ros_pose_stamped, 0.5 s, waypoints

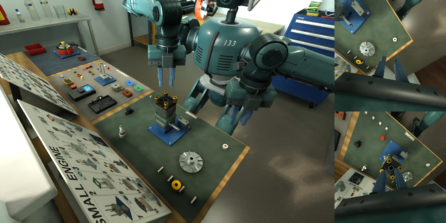R 429 -3 230, 0 0 -100, -72 70 0, 25. L 386 248 187, -1 0 -100, -59 81 0, 25. Base. Camera 791 319 528, -56 -49 -67, -67 74 2
right_pose: {position: {x: 0.4290, y: -0.0035, z: 0.2296}, orientation: {x: 0.389, y: -0.921, z: 0.001, w: 0.001}}
right_gripper: {position: 0.0247}
left_pose: {position: {x: 0.3864, y: 0.2480, z: 0.1874}, orientation: {x: 0.308, y: -0.951, z: 0.000, w: 0.003}}
left_gripper: {position: 0.0245}
base: {forward: 0.0000, left: 0.0000, turn_left: 0.000}

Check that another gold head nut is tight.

right_pose: {position: {x: 0.4166, y: -0.0157, z: 0.2071}, orientation: {x: 0.749, y: -0.663, z: 0.001, w: 0.001}}
left_pose: {position: {x: 0.3866, y: 0.2480, z: 0.1875}, orientation: {x: 0.308, y: -0.951, z: 0.000, w: 0.003}}
